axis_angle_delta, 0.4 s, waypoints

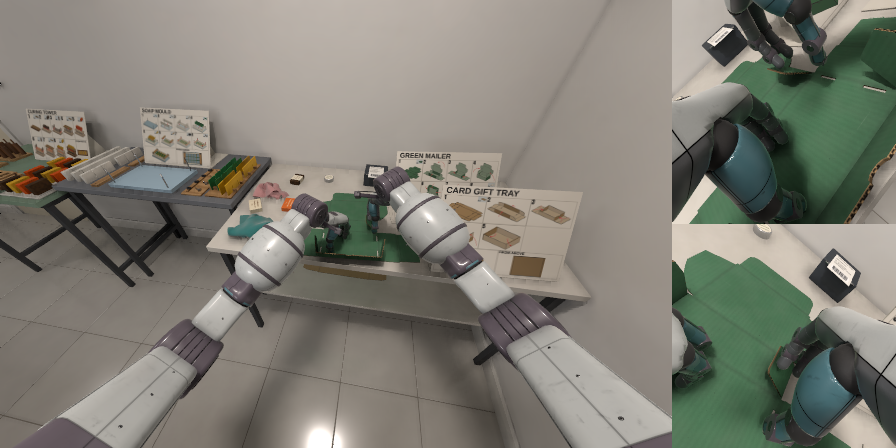R 874 -96 849, -10 -1 -100, 99 2 -10, 62, tips 22 16 153, 33 98 155, 6 99 154. L 805 42 803, 0 -1 -100, -88 47 0, 68, tips 22 -14 153, 30 -102 154, 6 -103 154. Base. Head 4 42. Camera 202 6 1432, 75 5 -66, 7 -100 0

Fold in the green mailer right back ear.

right position: 0.4 1.3 -2.5; rotation: -0.03 0.31 0.95 2.2; gripper: 6.3; thumb: 0.0 0.0 0.0; index: -0.2 0.1 0.0
left position: -0.1 0.1 -2.1; rotation: -0.17 0.82 -0.55 0.9; gripper: 7.3; thumb: -0.2 0.1 0.0; index: 0.0 0.0 0.0; middle: 0.1 -0.9 0.2
base: 0.0 0.0 0.0
